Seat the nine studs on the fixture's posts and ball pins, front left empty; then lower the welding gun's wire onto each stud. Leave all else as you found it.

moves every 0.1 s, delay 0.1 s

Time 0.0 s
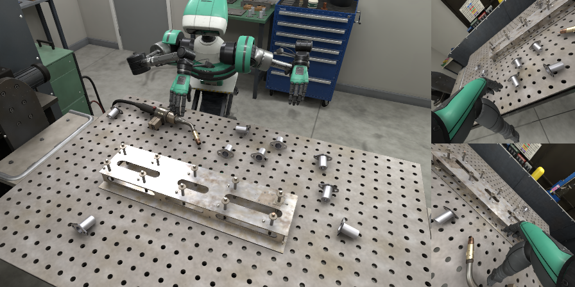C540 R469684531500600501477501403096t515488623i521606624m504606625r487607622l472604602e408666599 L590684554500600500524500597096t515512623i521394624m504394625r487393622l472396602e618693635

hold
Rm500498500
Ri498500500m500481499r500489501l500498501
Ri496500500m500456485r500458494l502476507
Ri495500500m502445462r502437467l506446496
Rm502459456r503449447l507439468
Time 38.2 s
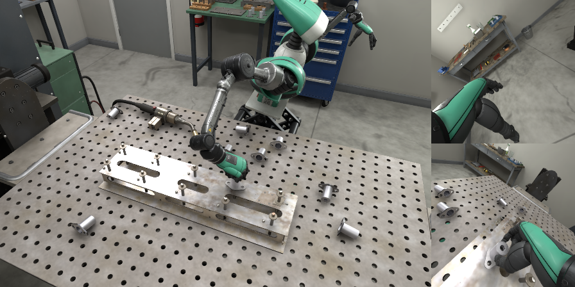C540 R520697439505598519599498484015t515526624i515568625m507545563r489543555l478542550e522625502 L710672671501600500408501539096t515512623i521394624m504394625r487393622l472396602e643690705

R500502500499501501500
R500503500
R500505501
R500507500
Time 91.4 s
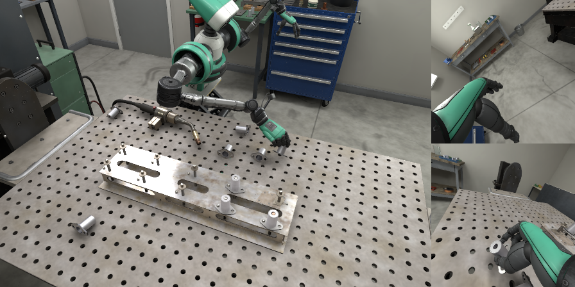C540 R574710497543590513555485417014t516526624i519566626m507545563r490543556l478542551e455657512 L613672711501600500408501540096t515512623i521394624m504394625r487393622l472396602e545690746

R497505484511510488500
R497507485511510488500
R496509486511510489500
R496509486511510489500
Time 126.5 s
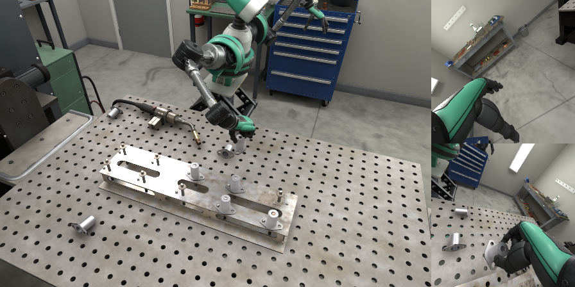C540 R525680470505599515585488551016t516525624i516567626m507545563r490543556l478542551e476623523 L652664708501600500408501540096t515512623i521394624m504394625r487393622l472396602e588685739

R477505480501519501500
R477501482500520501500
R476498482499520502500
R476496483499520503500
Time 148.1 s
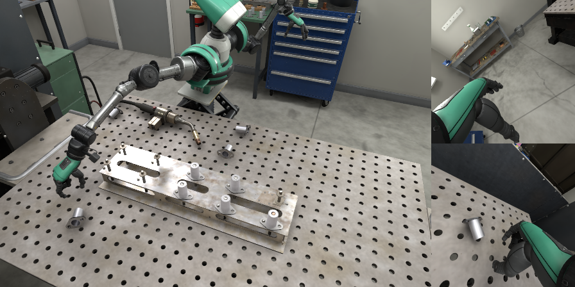C540 R372710435499600502428500431033t515514624i515580625m506544575r490540566l478539560e431644523 L622671701501600500408501540096t515512623i521394624m504394625r487393622l472396602e561695729

R500469499498502499500
R501470497496506498500
R501474494493510496500
R502478493490513495500
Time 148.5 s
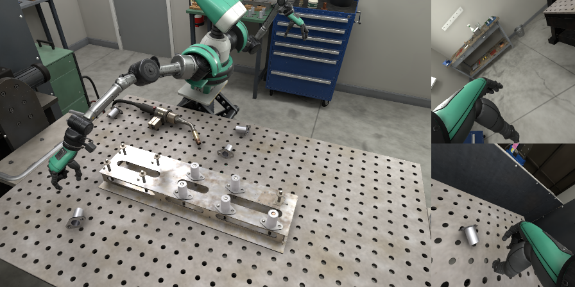C540 R372699434500600499425499434033t515514624i515580625m506544575r490540566l478539560e432639524 L622671701501600500408501540096t515512623i521394624m504394625r487393622l472396602e561695729

R502480492489515494500
R503482492489515494500
R503485491489514494500
R505495492488514494500
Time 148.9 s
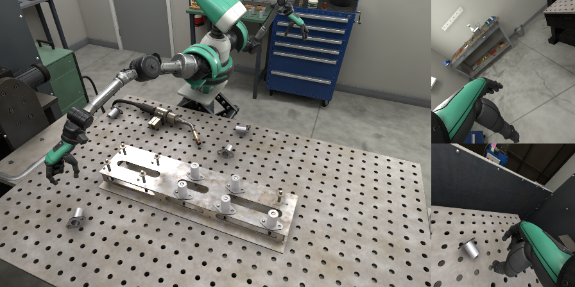C540 R374690430506598484413497451033t515514624i515580625m506544575r490540566l478539560e434635524 L622671701501600500408501540096t515512623i521394624m504394625r487393622l472396602e561695729

R507508492488515494500
R508520493488514494500
R509528493488513494500
R508534493490511495500
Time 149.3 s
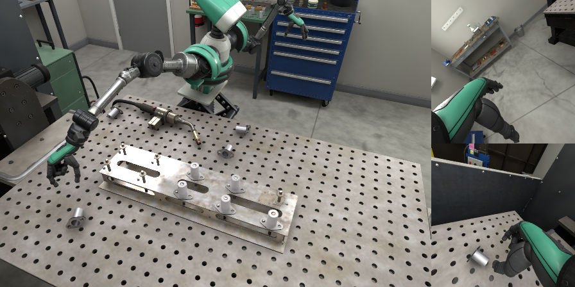C540 R376692426508594466405498470033t515514624i515580625m506544575r490540566l478539560e436632524 L622671701501600500408501540096t515512623i521394624m504394625r487393622l472396602e561695729

R506536492493509497500
R504535492496505498500
R502530494
R501518497
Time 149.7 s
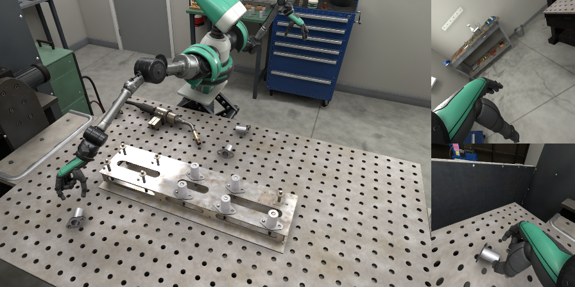C540 R379706423508589455402500482033t515514624i515580625m506544575r490540566l478539560e439637519 L622671701501600500408501540096t515512623i521394624m504394625r487393622l472396602e561695729

hold
R500499500
hold
R500501499
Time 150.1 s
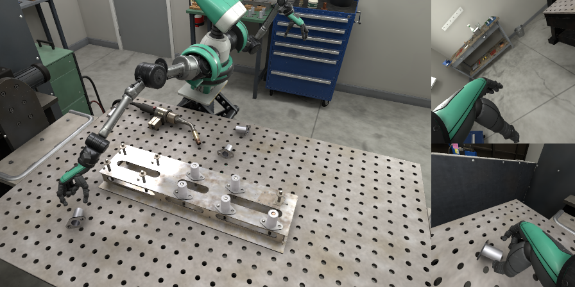C540 R379710422508589454402500483033t515514624i515580625m506544575r490540566l478539560e440640518 L622671701501600500408501540096t515512623i521394624m504394625r487393622l472396602e561695729

R499506498
R499511497500500498500
R500516496501499497500
R500518495501499497500t500503500i500498500
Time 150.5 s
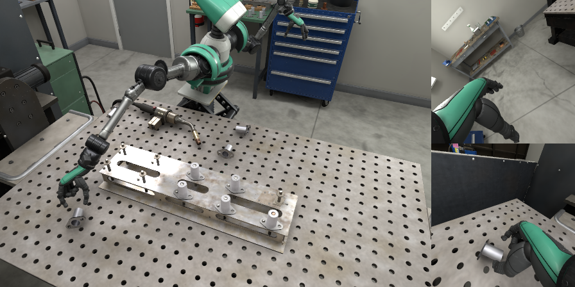C540 R379713421509589455402501482033t515514624i515580625m506544575r490540566l478539560e439642517 L622671701501600500408501540096t515512623i521394624m504394625r487393622l472396602e561695729

R500517495t500505500i500495500
R501514495
R501510497t500504500i500496500
R501507498t500504500i500496500
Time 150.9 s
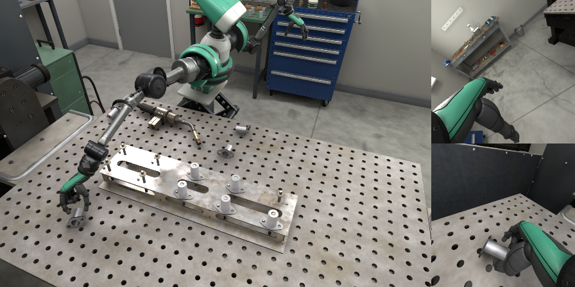C540 R379720419512589456402504481026t515518624i515575625m506544575r490540566l478539560e439652515 L622671701501600500408501540096t515512623i521394624m504394625r487393622l472396602e561695729

R500504499t500504500i500496500
Rt500504500i500496500
Rt500504500i500501500
Rt500504500
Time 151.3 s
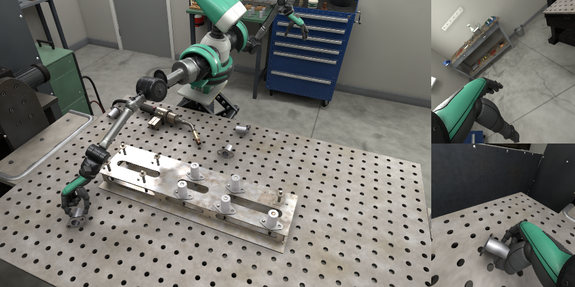C540 R379722419512589456402504482021t515522624i515572625m506544575r490540566l478539560e439653515 L622671701501600500408501540096t515512623i521394624m504394625r487393622l472396602e561695729

Rt500504500
Rt500504500
Rt500504500
Rt500504500i500501500
Rt500504500
Rt500504499i500495500m500500499
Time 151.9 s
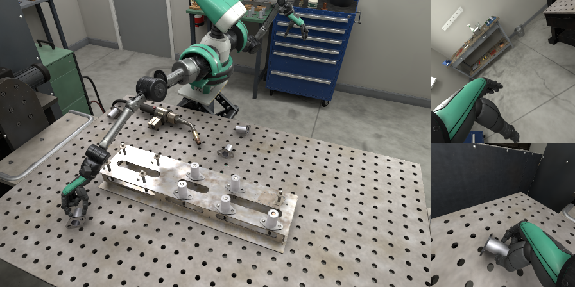C540 R379722419512589456402504482015t515529625i515574625m506544575r490540566l478539560e439653515 L622671701501600500408501540096t515512623i521394624m504394625r487393622l472396602e561695729

Rt501514495i501484497m500500497r500501498l501501498
Rt502524491i503474493r500500497
Rt503526490i504474492m500500497r500500497l501500497
Rt503527489i504473491m500500497r500500497l501500497
Rm500500497r500500497
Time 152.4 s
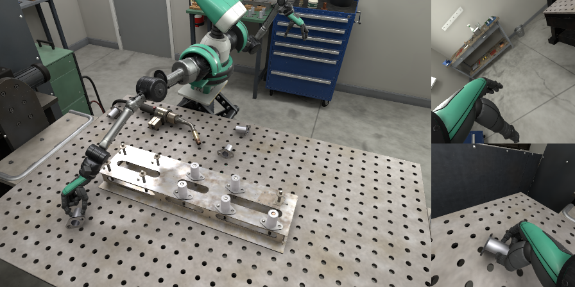C540 R379722419512589455402504482011t515532624i516571625m506544572r490540564l479540558e439653515 L622671701501600500408501540096t515512623i521394624m504394625r487393622l472396602e561695729

Rm500500497r500500497l500500498
Rm500500497r500500497l500500498
hold
R500499500500500499500t503526490m500500497r500501497l500501498
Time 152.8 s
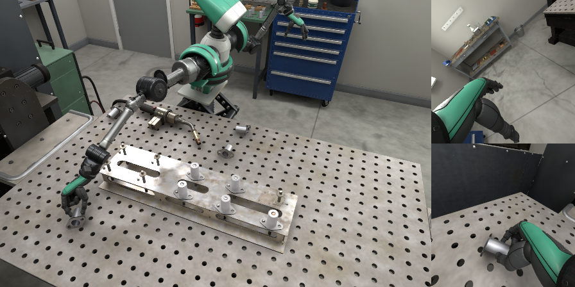C540 R379722419512589455402504482010t515532624i516571625m506544568r490540560l479540555e439653515 L622671701501600500408501540096t515512623i521394624m504394625r487393622l472396602e561695729

hold
R499499501m500500497l500501498
R499497501501500500500
R500494502504499502500m500501498r499501499l500501499
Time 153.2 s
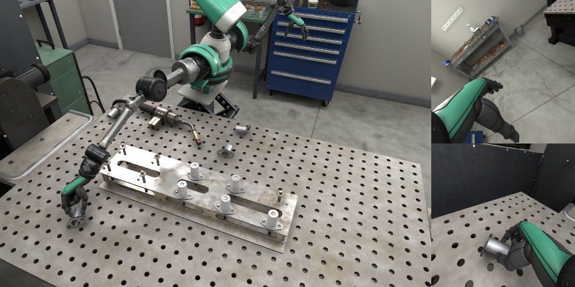C540 R379722419513589456402505482010t515532624i516571625m506544564r490541557l479541552e439653515 L622671701501600500408501540096t515512623i521394624m504394625r487393622l472396602e561695729

R500490503507497505500
R500488505511496508500
R500487506513495510500r500502499
R501489507514494511500
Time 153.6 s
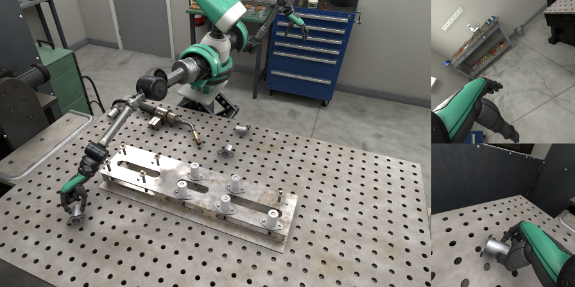C540 R379719420508593465402501479011t515532624i516571625m506545563r490541557l478542551e440652514 L622671701501600500408501540096t515512623i521394624m504394625r487393622l472396602e561695729

R500490507514494511500
R500492507514495510500
R500493506514495510500
R501494506514495510500
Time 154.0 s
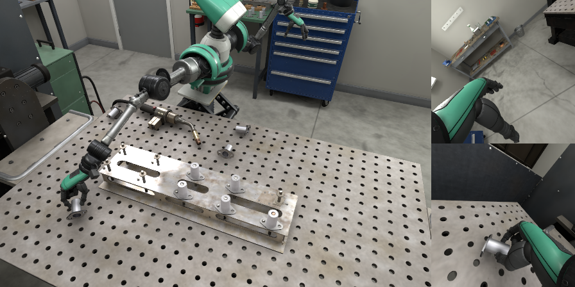C540 R378715424496599484405491470011t515532624i516571625m506545562r490543556l478542551e443650513 L622671701501600500408501540096t515512623i521394624m504394625r487393622l472396602e561695729

R501495506514494511500
R501496506515494511500
R502497506515494510500
R502496506514495510500
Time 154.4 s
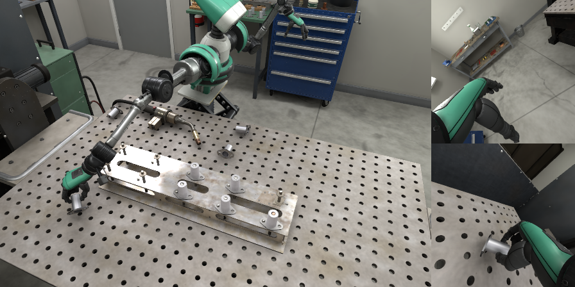C540 R378713427481598504410484460011t515532624i516571625m506545562r490543556l478542551e446652511 L622671701501600500408501540096t515512623i521394624m504394625r487393622l472396602e561695729

R501496506514495510500t505526489
R501498506514495511500
R501498506514494511500
R501500507514494510500
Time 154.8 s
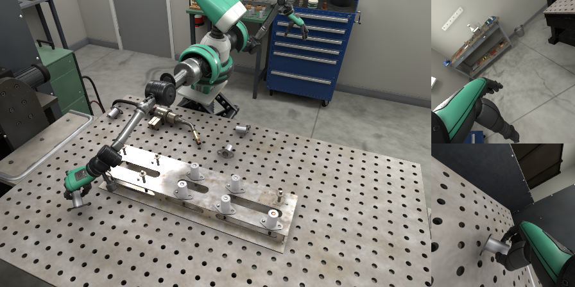C540 R378712430467592522416481450011t517532624i516571625m506545562r490543556l478542551e449654509 L622671701501600500408501540096t515512623i521394624m504394625r487393622l472396602e561695729

R501500507514494510500t502525490
R501502507514495510500
R501503507514495510500
R501504506512495509500
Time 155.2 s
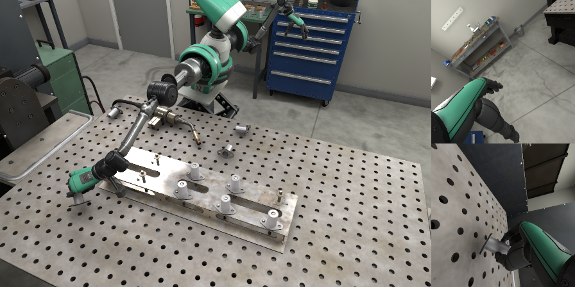C540 R378712433452580536423481439011t517532624i516571625m506545562r490543556l478542551e451655508 L622671701501600500408501540096t515512623i521394624m504394625r487393622l472396602e561695729

R501506505510496508500
R501507504507497506500
R500507503505498504500t501519493i502479494
R500504502t500507498i500493499
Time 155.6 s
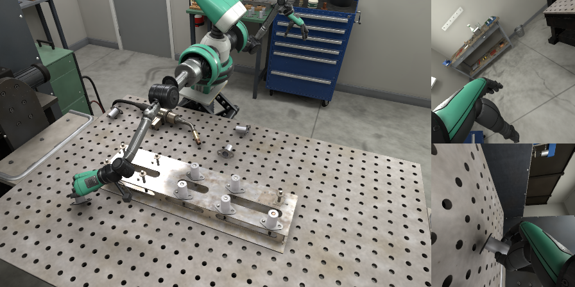C540 R378714436441568544429482432011t518532624i516571625m506545562r490543556l478542551e452657507 L622671701501600500408501540096t515512623i521394624m504394625r487393622l472396602e561695729

R500502501501500500500t500499500i500501500
R500500500t500499500i500501500
Rt500499500i500502500
Rt500498500i500502500
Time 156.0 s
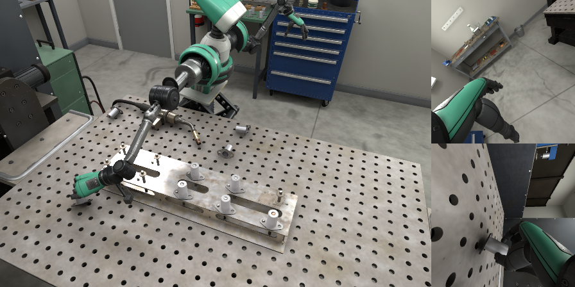C540 R378715436440566545430483431013t518531624i516573625m506545562r490543556l478542551e452658507 L622671701501600500408501540096t515512623i521394624m504394625r487393622l472396602e561695729

Rt499493500i500506500m500499502r500499501l500499501
Rt499485500i500510500m500499506r500499502l500498504
Rt498487500m500498507r500498506l500499503
Ri499504500m500499507r500499504l501498503
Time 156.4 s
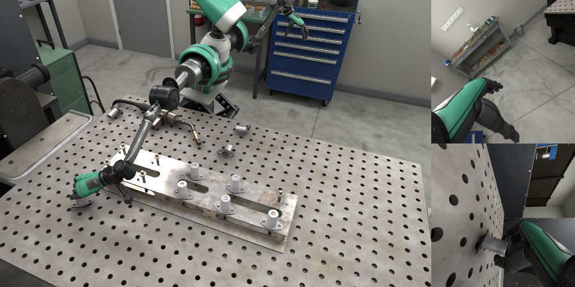C540 R378715436440566545430483431023t517523624i516579625m506544565r490542557l478541553e452658507 L622671701501600500408501540096t515512623i521394624m504394625r487393622l472396602e561695729

Rt499496500i499500500m500500506r500499507l501499504
Ri499497500l501499504
Ri500496500r500499503l500501503
R500499500497501497500r500500502l500500502
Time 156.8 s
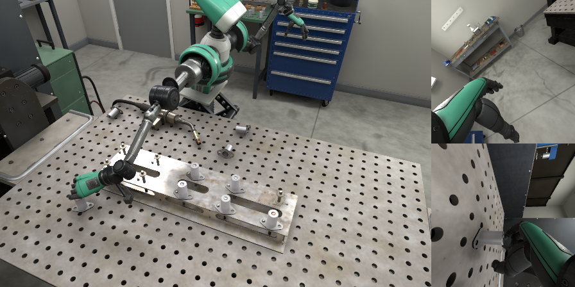C540 R378715436440566545430483431033t515515624i515582625m506543573r490540564l479539558e452658507 L622671701501600500408501540096t515512623i521394624m504394625r487393622l472396602e561695729

R499497500494503494500m500500501r500500501
R498495500491505491500
R498495500490506489500
R498494500489506488500
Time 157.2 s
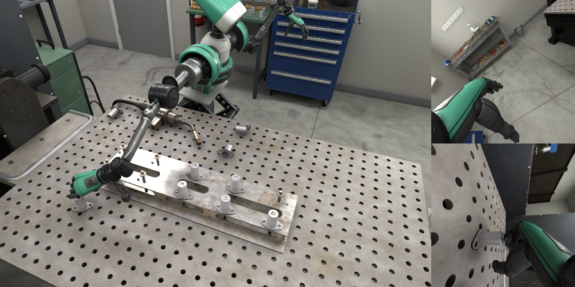C540 R378715436447573542426483435032t515514624i515579625m506543574r490540566l478539560e452656508 L622671701501600500408501540096t515512623i521394624m504394625r487393622l472396602e561695729

R499495500489506488500
R498495500489506487500
R498496500489507487500
R498495500488507488500
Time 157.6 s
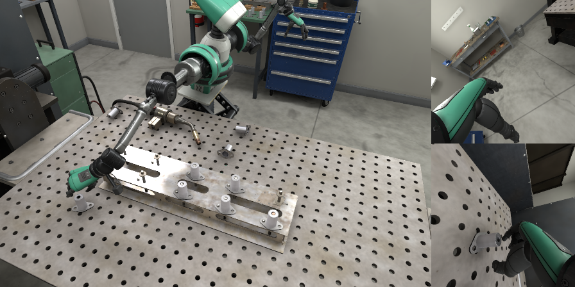C540 R378714436464587533418487444032t515514624i515579625m506543574r490540566l478539560e449652509 L622671701501600500408501540096t515512623i521394624m504394625r487393622l472396602e561695729

R499496500489506488500
R498495501489506488500
R498496501489506488500
R498496501491505490500
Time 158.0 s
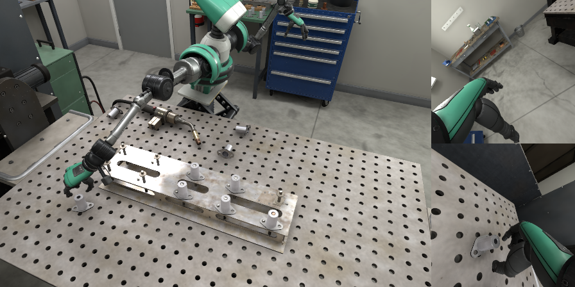C540 R378712435482596521412494454032t515514624i515579625m506543574r490540566l478539560e446648511 L622671701501600500408501540096t515512623i521394624m504394625r487393622l472396602e561695729

R499497500493504492500
R500499500496503495500
R500499500498501498500
hold
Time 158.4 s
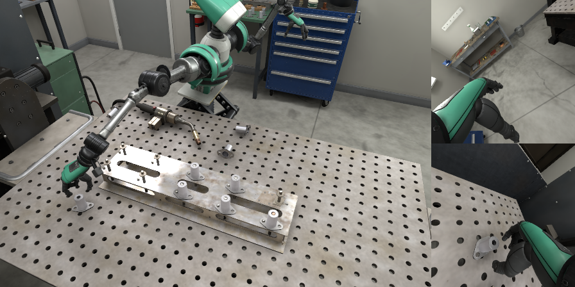C540 R378711435495599511409500460032t515514624i515579625m506543574r490540566l478539560e443646514 L622671701501600500408501540096t515512623i521394624m504394625r487393622l472396602e561695729

hold
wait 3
R501501500
hold
hold
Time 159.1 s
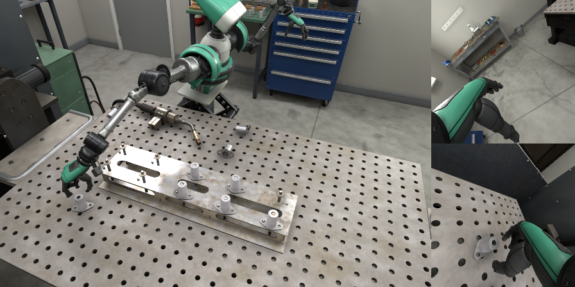C540 R378711435495599510409500459032t515514624i515579625m506543574r490540566l478539560e443646514 L622671701501600500408501540096t515512623i521394624m504394625r487393622l472396602e561695729

hold
R501501494498500499500
R501504489496499498500t500502500i500497500
R502507487495499498500t500505500i500495500
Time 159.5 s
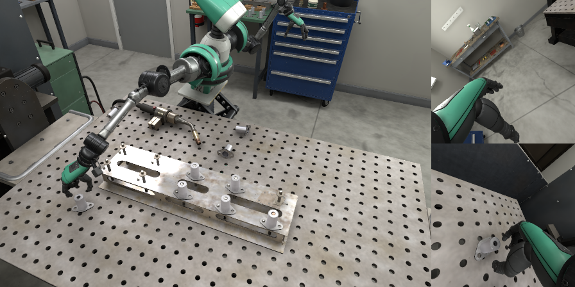C540 R379712433496600509409500459032t515514624i515579625m506543574r490540566l478539560e443646514 L622671701501600500408501540096t515512623i521394624m504394625r487393622l472396602e561695729

R502508488496499498500i500495500
R502506492497499499500t500504500i500495500
R501505496t500504500i500495500
Ri500495500
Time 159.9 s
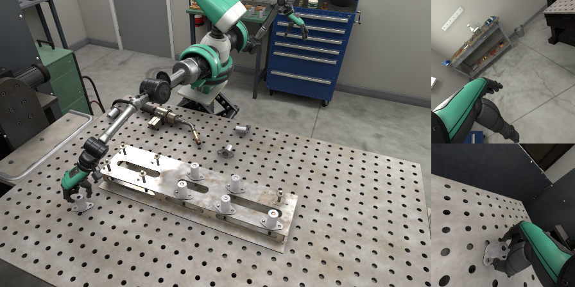C540 R379715429498600504409500458024t516519624i515573626m506543574r490540566l478539560e443653512 L622671701501600500408501540096t515512623i521394624m504394625r487393622l472396602e561695729

Rt500504500i500494500
Rt500504500i500500499
R500500500t499504500i500501500
Rt500504500
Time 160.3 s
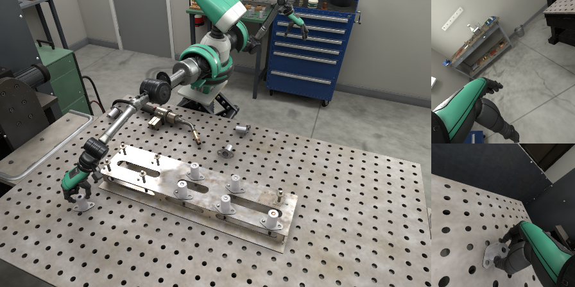C540 R379716429498600503409500458018t515524624i515570625m506543574r490540566l478539560e443654512 L622671701501600500408501540096t515512623i521394624m504394625r487393622l472396602e561695729

Rt500504499i501493499m500500499r500500499l500500499
Rt501510498i502486497m500500497r500500497l501501498
R500499500t501512497i502484496l501501497
R500497500t501513497m500500497r500500497
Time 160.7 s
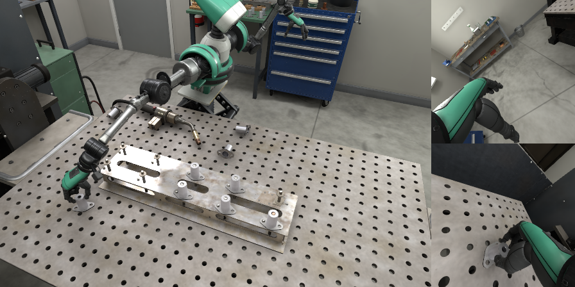C540 R379716429498600503409500458015t515525624i516568625m506543572r490540564l479539558e443654512 L622671701501600500408501540096t515512623i521394624m504394625r487393622l472396602e561695729

R500491500t501515496i501486496m500500497r500500497l501500498
R500483501m500500497r500500497l500500498
R501473504500500499500m500500497r500500497l500500498
R503466507i502485496m500500497r500500497l500500498
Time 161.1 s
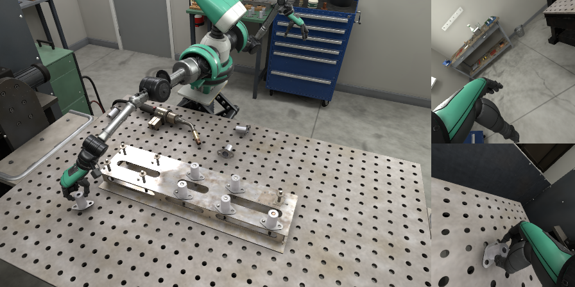C540 R379711429498600504409500458014t515526624i515567625m507543569r490540561l479540555e443652512 L622671701501600500408501540096t515512623i521394624m504394625r487393622l472396602e561695729

R506460510t501516496i502484496m500500497l500501498
R509457513m500500497r500501497l500501498e498455517
R510454515m500500497l500501498
R510455515t502517495m500501498l500501498
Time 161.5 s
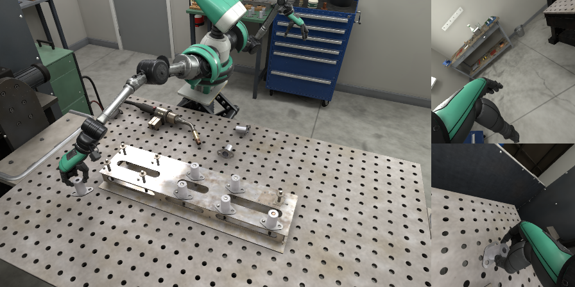C540 R382695433498600503409500458014t515526624i515567625m507543565r490541558l478541553e442636517 L622671701501600500408501540096t515512623i521394624m504394625r487393622l472396602e561695729

R509460513
R507468511m500501499r499501499
R504481506
R501492502
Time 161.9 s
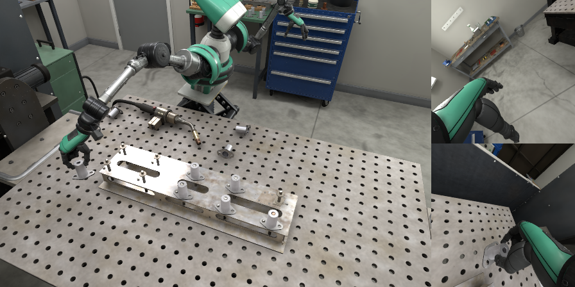C540 R386680438498600503409500458015t515526624i515567625m507545563r490542556l478542551e444622524 L622671701501600500408501540096t515512623i521394624m504394625r487393622l472396602e561695729

hold
hold
hold
hold
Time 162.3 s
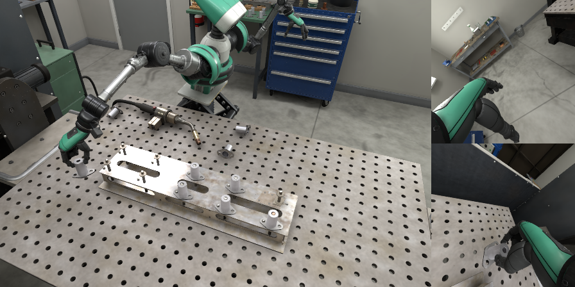C540 R386680438499600504409500458015t515526624i515567625m507545563r490542556l478542551e444621525 L622671701501600500408501540096t515512623i521394624m504394625r487393622l472396602e561695729

R500499501
R500499501
hold
hold
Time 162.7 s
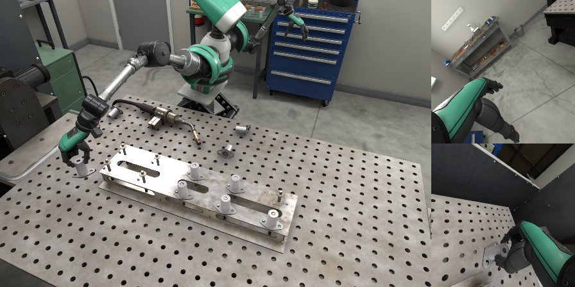C540 R386680438499600504409500458015t515527624i515567625m507545563r490542556l478542551e444621525 L622671701501600500408501540096t515512623i521394624m504394625r487393622l472396602e561695729

Re496501502
Re489504505
Re484507508
Re483509508
